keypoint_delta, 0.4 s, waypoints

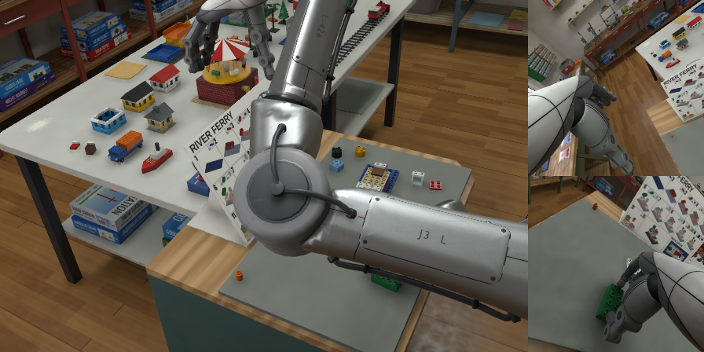R 219 920 823, 0 100 0, -79 0 62, 30, tips 14 19 122, 17 83 124, 7 47 80, -11 43 71. L -65 358 765, 0 100 0, 91 0 -42, 104, tips 9 10 133, 25 -112 135, 6 -113 135, -11 -113 131. Base. Camera 957, -4 60 80, 100 6 0

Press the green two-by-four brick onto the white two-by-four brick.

R500505500487500510514500489t500505499i500495498m500500499r500500499 L500500500 B500500500
